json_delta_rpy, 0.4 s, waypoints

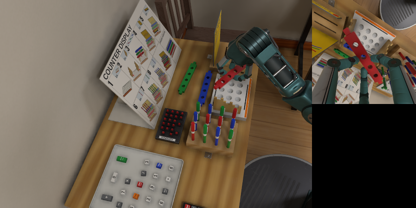R 399 -52 165, 23 2 -97, -30 95 -5, 30, tips 0 -22 151, 23 13 152, -18 11 150. Base. Camera 161 578 936, 40 -41 -82, -81 -58 -11

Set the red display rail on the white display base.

{"arm": {"position": {"x": -22.0, "y": -16.4, "z": -39.0}, "rotation": {"roll": 1.8, "pitch": 11.3, "yaw": 24.3}, "grip": 0.10, "thumb": {"thumb_x": 0.0, "thumb_y": 5.7, "thumb_z": -2.4}, "index": {"index_x": -15.1, "index_y": -8.8, "index_z": -6.6}, "middle": {"middle_x": 8.7, "middle_y": -5.1, "middle_z": -4.1}}, "base": {"forward": 0.3, "left": 0.0, "turn_left": 0.0}}
